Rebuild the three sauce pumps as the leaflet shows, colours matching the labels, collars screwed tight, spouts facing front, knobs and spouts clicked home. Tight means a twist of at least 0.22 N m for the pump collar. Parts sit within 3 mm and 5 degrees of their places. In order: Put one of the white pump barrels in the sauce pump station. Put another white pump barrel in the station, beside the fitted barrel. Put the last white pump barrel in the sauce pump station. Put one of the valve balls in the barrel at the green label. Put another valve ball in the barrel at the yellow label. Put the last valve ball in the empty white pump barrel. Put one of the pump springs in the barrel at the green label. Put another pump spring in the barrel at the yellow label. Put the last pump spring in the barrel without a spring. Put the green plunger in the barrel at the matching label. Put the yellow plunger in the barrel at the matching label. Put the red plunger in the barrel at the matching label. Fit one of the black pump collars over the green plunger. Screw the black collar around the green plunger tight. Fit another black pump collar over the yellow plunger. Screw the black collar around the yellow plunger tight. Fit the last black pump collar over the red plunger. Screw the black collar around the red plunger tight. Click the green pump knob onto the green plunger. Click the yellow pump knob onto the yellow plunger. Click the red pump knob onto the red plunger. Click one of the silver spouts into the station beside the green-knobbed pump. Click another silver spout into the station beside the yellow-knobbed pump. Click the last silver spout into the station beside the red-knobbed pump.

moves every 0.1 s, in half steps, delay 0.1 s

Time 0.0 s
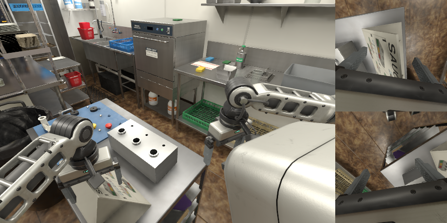C533 R540597341500600500410500456110e609556326 L449608319500600500410500455110e431565250

hold
R500496500 L500496500
R500486500e500486500 L500486500e500486500
R500474500e500472500 L500474500e500472500
R500462500e500462500 L500462500e500462500
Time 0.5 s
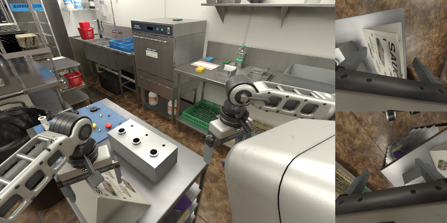C533 R540595341500600500410500456110e609555326 L449606319500600500410500455110e431564250

R500452500e498458498 L500452500e502458502
R500448500e498456498 L500448500e502456502
R500454500e500458500 L500454500e500458500
R500460500e500458500 L500460500e500458500
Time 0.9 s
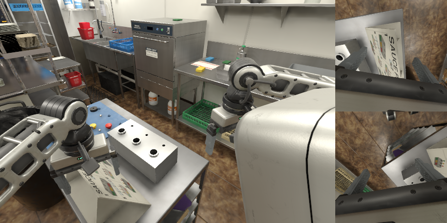C533 R540585341500600500410500456110e609546326 L449596319500600500410500455110e431555250

R500460500e500458500 L500460500e500458500
R500458500e500458500 L500458500e500458500
R500458500e500458500 L500458500e500458500
R500460500e500458500 L500460500e500458500
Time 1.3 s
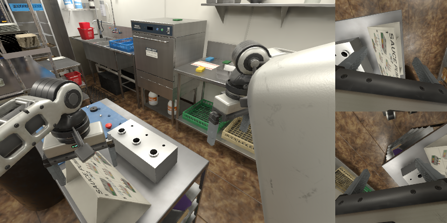C533 R540576341500600500410500456110e609537326 L449587319500600500410500455110e431546250

R500460500e500460500 L500460500e500458500
R500458500e500460500 L500458500e500460500
R500458500e500460500 L500460500e500460500
R500462500e500460500 L500462500e498460500
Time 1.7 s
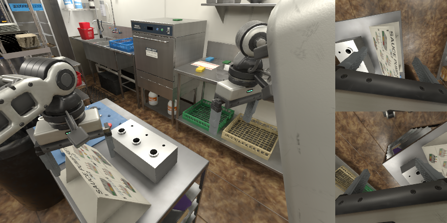C533 R540567341500600500410500456110e609528326 L449578319500600500410500455110e431537250

R500462500e500460502 L500462500e498460500
R500466500e502460502 L500466500e498460500
R500476500e502466502 L500476500e498466498
L500490500
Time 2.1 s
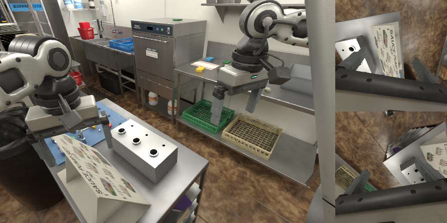C533 R540559341500600500410500456110e609519326 L449571319500600500410500456110e431529250

R500498500
hold
hold
hold
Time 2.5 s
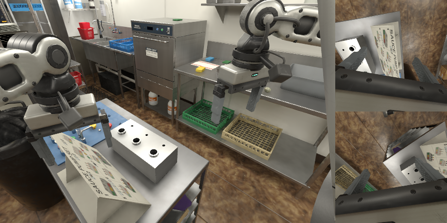C533 R540559341500600500410500456110e609517326 L449570319500600500410500455110e431527250

hold
B500500495
B500500487
B500500476
B500500466
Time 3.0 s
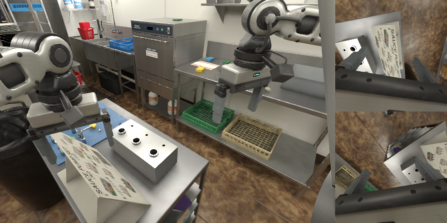C533 R541559341500600500410500457110e611517325 L450570321500600500410500457110e431526252

R502500502 L502500502 B500500456
B500500447
R502500500 B500500439
B500500433
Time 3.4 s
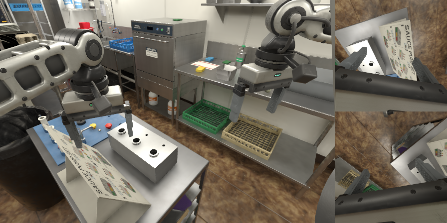C533 R554559340500600500405500469110e621517316 L461570332500600500405500469110e434526266

B500500428
B500500423
R502500500 L502498502 B500500420
B500500419
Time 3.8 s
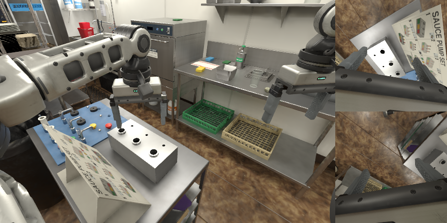C533 R575559336500600500401500490110e635517298 L482570347500600500401500489110e442526289

B500500419
B500500420
B500500423
B500500428
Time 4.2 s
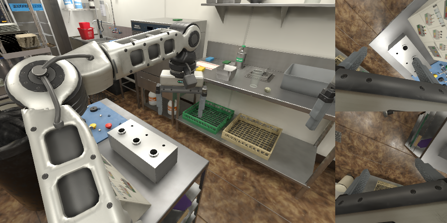C533 R598559325500600500401500514110e647518274 L510570359500600500401500514110e457526312

B500500433
L498500500 B500500439
B500500447
L498500500 B500500456
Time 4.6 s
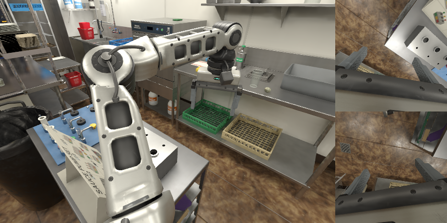C533 R614559312500600500406500534110e651517252 L535570363500600500406500533110e473526328

R498498500 B500500466
L498500500 B500500475
R498500502 L498500500 B500500486
R498500502 L496500501 B502500493
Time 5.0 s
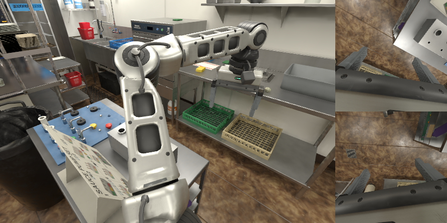C533 R621559304500600500410500544110e652517240 L548570363500600500410500543110e483526335

B508500489
B518500476
L504502501 B529499460
L507502503 B539498447
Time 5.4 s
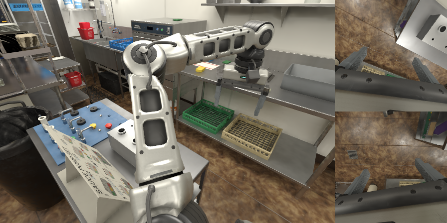C533 R625558304500600500412500547110e653517239 L554570366500600500412500547110e488526341

R504502501 L506502501 B546497438
B551497431
B553497427
L502500500 B554496425
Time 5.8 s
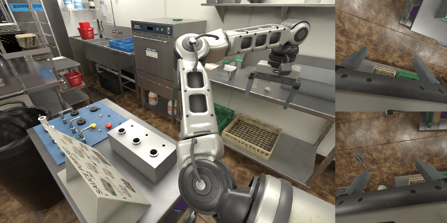C533 R645559305500600500422500562110e661517236 L587570378500600500422500562110e517526365

R502500498 B552496428
B548497434
R500500498 B541498443
B533498453
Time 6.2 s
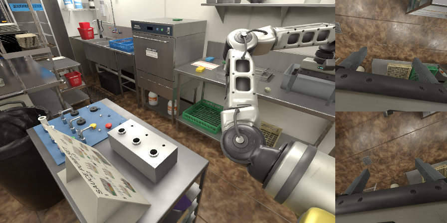C533 R669559300500600500437500577110e670517229 L628570385500600500437500577110e556526386

B524499466
L496498499 B514500481
R496498501 B505500495
R494498503 L494498503 B502500504
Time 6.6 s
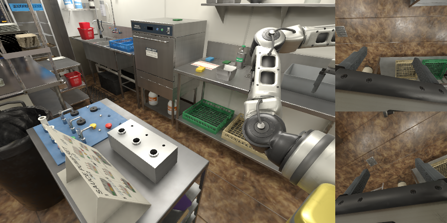C533 R680559296499600500445500584110e673517226 L648570384500600500445500584110e577526394

L496498501 B506500509
B511500512
B516500516
B520500521
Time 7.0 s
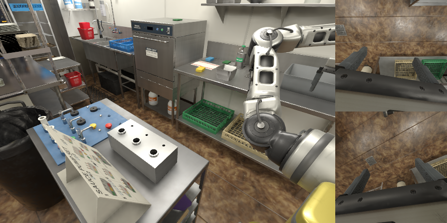C533 R681559300500600500443500582110e677517229 L647570387500600500443500582110e576526395

B523501525
R500500502 B526501529
L500502502 B530501533
B534501537
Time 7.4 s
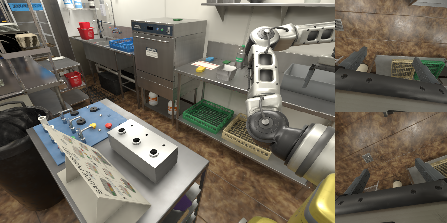C533 R687559313500600500438500578110e688517242 L647570397500600500438500578110e576527400

B538501541
B541502545
B544502549
L498500502 B547502553
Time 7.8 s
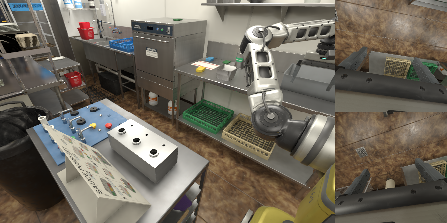C533 R695559335500600500429500570110e704517265 L645570414500600500429500570110e574527408

B550503556
R500500502 B553503559
B556503562
B559503565
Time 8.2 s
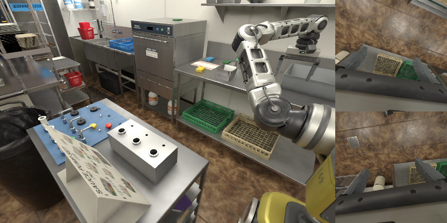C533 R702559366500600500418500557110e722517299 L639570436500600500418500557110e570527419

B561504568
B564504571
B566505573
L498500500 B568505575
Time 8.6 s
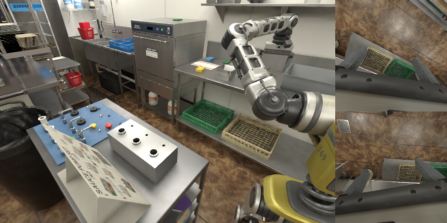C533 R702559406500600500408500540110e736517344 L627570461500600500408500540110e563527430

B569505577
R498500500 B571505579
B572505581
B574505582
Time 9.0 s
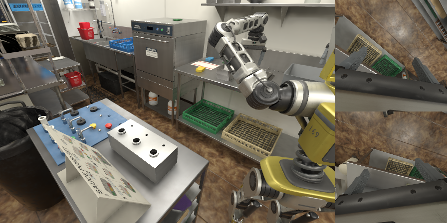C533 R694559449500600500402500518110e740517397 L607570486500600500402500518110e552527442

B575506583
R498500500 B576506584
B576506585
B576506585
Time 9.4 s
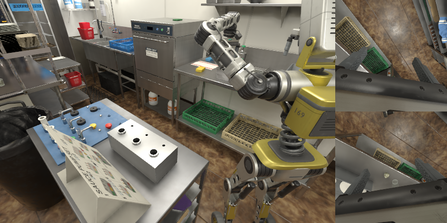C533 R673559493500600500400500493110e731517453 L580570508500600500400500493110e537527450

B577506586
B577506586
B577506586
B577506585
